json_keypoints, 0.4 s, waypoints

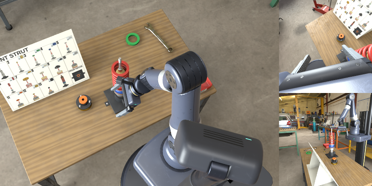R 383 73 300, 29 53 -79, 89 -46 1, 110. Base. Camera -39 360 1584, 28 -28 -92, -64 -77 4
{"arm": {"points": [348.0, 9.2, 395.5, 325.5, 103.5, 299.4, 440.6, 43.0, 301.1]}, "base": [0.0, 0.0, 0.000]}

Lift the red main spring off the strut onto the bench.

{"arm": {"points": [304.0, -81.5, 377.0, 321.1, 30.5, 300.9, 416.0, -58.3, 302.7]}, "base": [0.0, 0.1, 0.000]}
